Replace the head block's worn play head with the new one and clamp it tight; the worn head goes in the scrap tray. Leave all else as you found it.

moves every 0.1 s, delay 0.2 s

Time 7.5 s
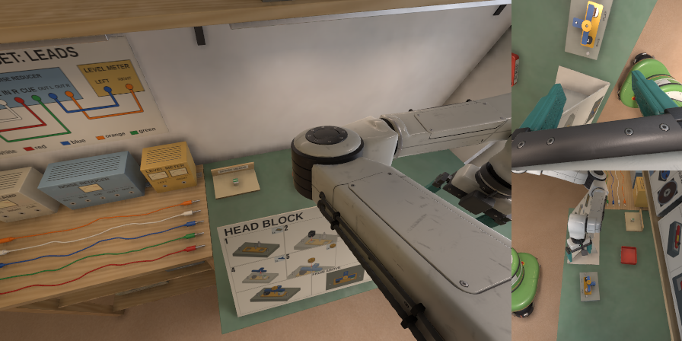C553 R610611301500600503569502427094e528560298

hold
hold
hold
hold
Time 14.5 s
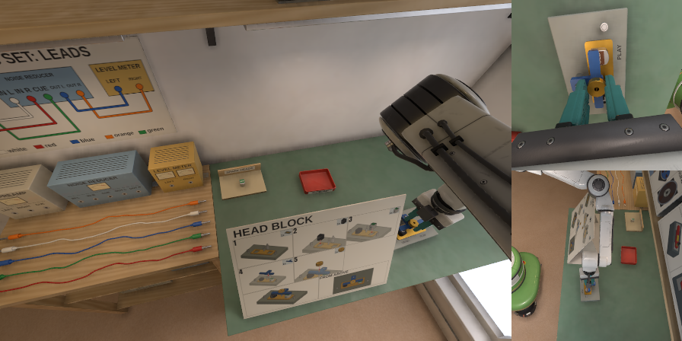C553 R626656313500600500536500407026e562546306

hold
R500500500500489500500
R500500500500468500500
R500500500500452500500e500500500
R500500500500446500500e495506499
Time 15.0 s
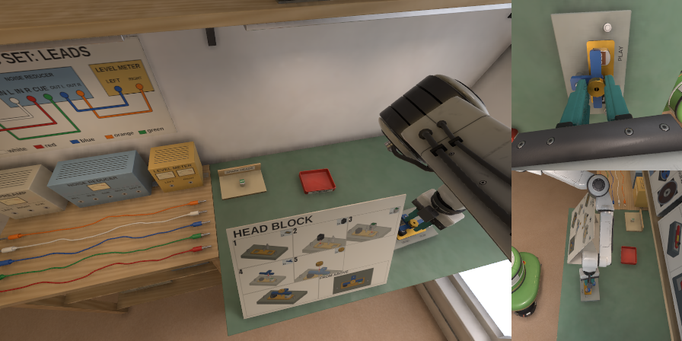C553 R626656313500600500547500412025e562546306

R500500500500446500500
R500500500500446500500
R500500500500446500500
R499500500500446500500e497503499
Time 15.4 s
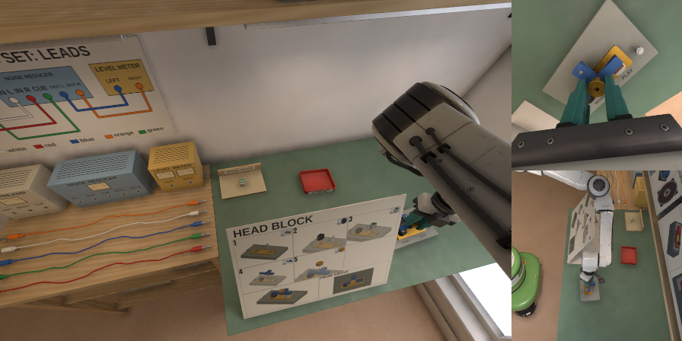C553 R626655313500600500596500470025e560548306

R499500500500446500500
R499500500500446500500e500500500
R499500500500447500500
R499500500500447500500e499501500
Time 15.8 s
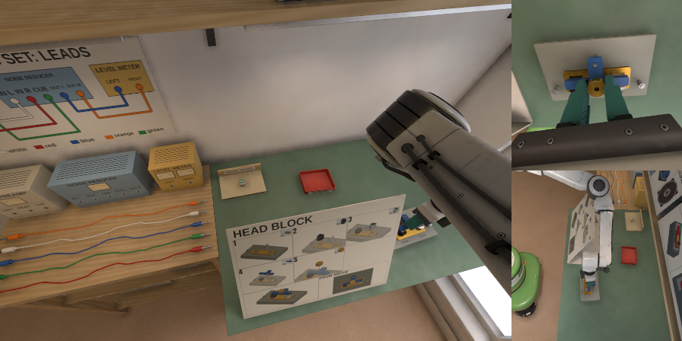C553 R626656313500600500588500548025e558551306

R499500500500446500500
R499500500500446500500e499501500
R499500500500446500500
R499500500500446501500
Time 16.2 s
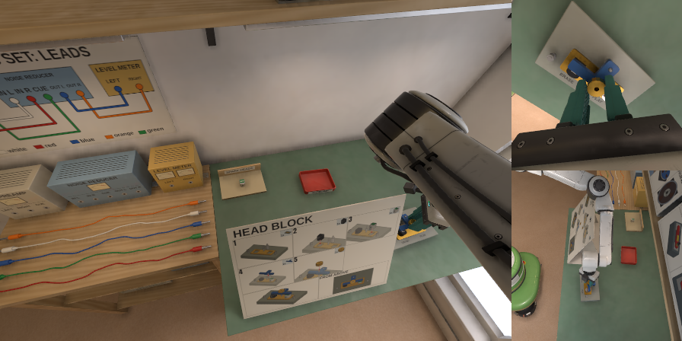C553 R627656313500600500528500596025e558551306

R499500500500446501500e498503499
R499500500500447500500
R499500499500447500500e498502499
R499500499500446500500
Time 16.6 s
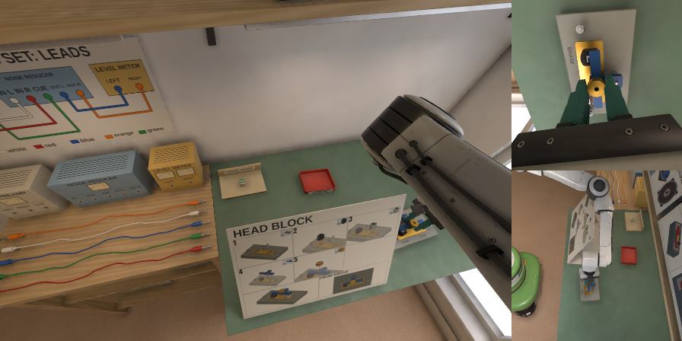C553 R627655313500600500451500587025e557552305

R499500499500446500500e498503499
R499500499499446500500
R499500499499447500500e498504499
R499500499500447500500
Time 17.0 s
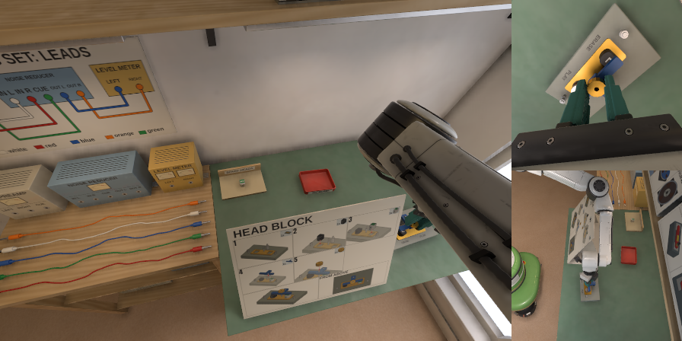C553 R627656313500600500404500527025e556554305

R499500499500446500500e497504499
R499500499500446500500
R499500499500446500500e496506498
R500500499500446500500e497505498
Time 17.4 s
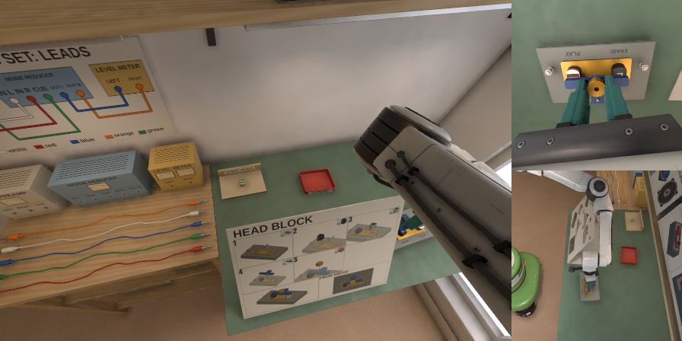C553 R626655313500600500413500451025e555556304

R500500499500446500500
R500500499500447500500e497505498
R500500500500458500500
R500500500500479500500
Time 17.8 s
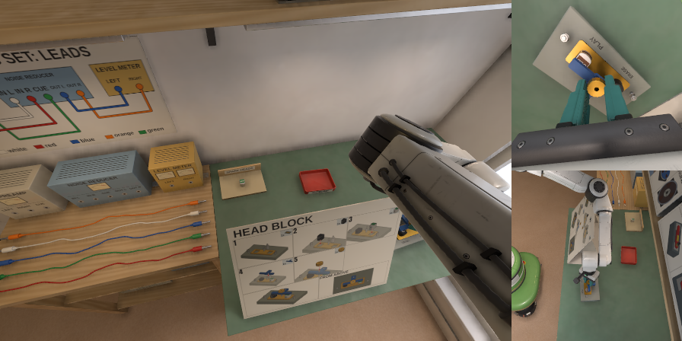C553 R626655313500600500465500406025e554558303

hold
hold
R500500500500500500510
R500500500500500500508
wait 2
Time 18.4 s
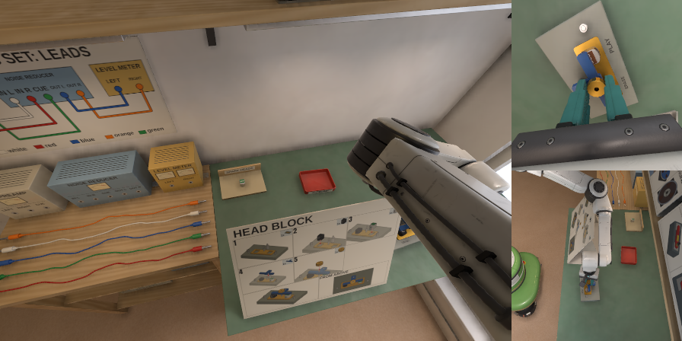C553 R626655313500600500502500400025e553560303

hold
hold
R500500499500504500500
R500500499500522500500
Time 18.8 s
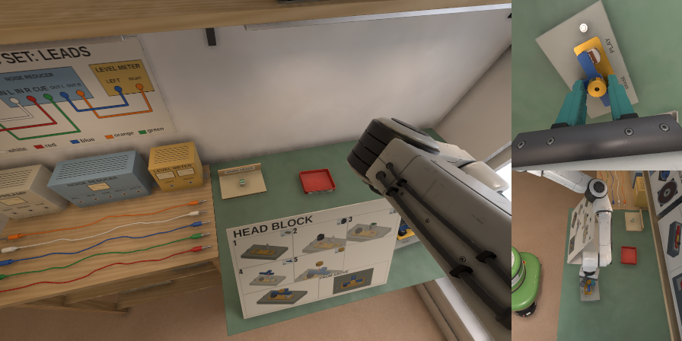C553 R626656313500600500502500400033e553560303

R500499500500542500500e502494502
R500499500500552500500
R500499500500553500500e503492503
R500500500500553500500
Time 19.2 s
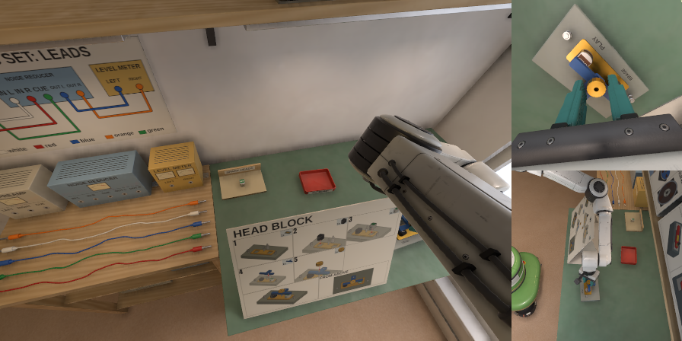C553 R626656313500600500471500404033e554559303

R500499500500554500500e503493502
R500500499499554500500
R500500500500554500500e503494502
R500500500500553500500
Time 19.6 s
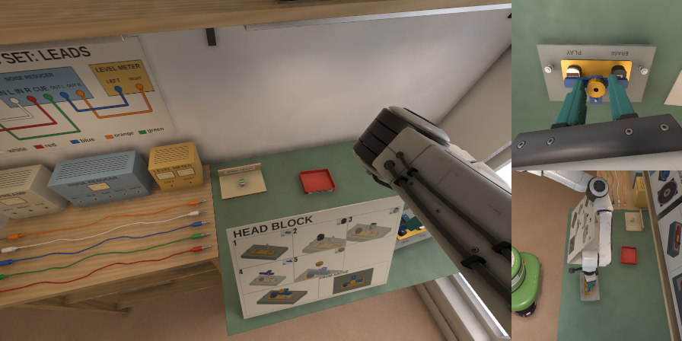C553 R626656312500600500407500462033e555556304

R500499500500553500500e503494502
R500500500500554500500
R500500500500554500500e503495501
R500499500500554500500
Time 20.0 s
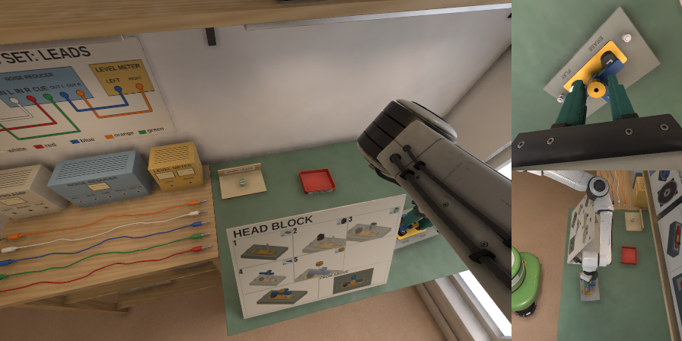C553 R626656313500600500408500539033e556554305

R500499500500554500500e502496501
R500500500500553500500
R500500500500553500500e503496501
R500500500500554500500
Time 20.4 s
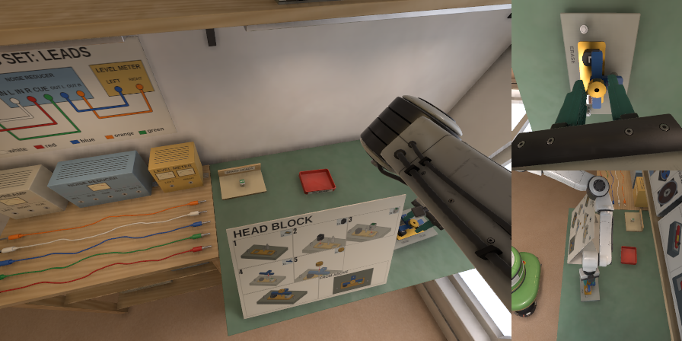C553 R626656313500600500463500593033e557553305

R500499500500554500500e502497501
R500500499500554500500
R500500499500554500500e503496501
R500499500500553500500
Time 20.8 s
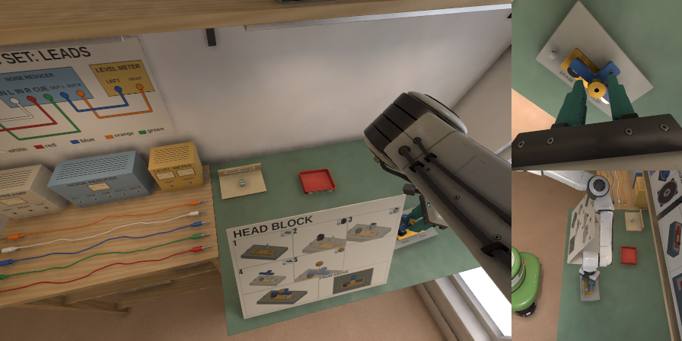C553 R626656313500600500531500595033e558551305

R500499500501553500500e502496501
R500500500500554500500
R500500500500554500500e503496501
R500500500500553500500
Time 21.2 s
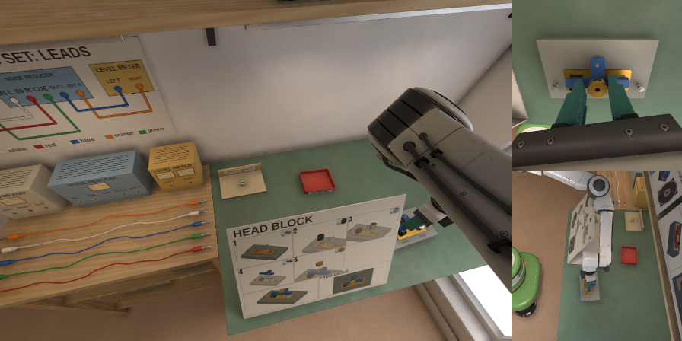C553 R626656313500600500593500536033e559550306

R500499500500554500500
R500499500500554500500e500499500
R500500500500554500500
R500500499500554500500e502496501
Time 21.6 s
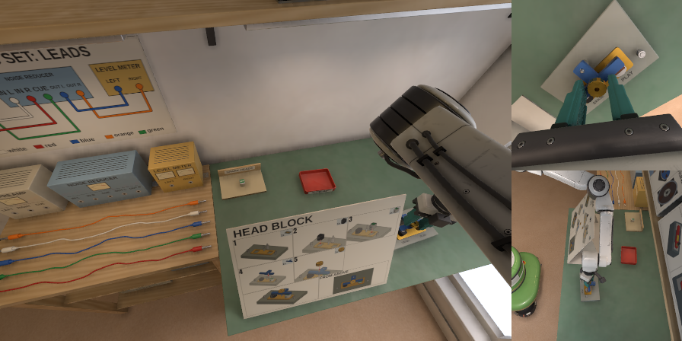C553 R626655313500600500591500459033e559549306

R500500500499550500500
R500499500500531500500
R500499500500511500500
R500499500500502500500
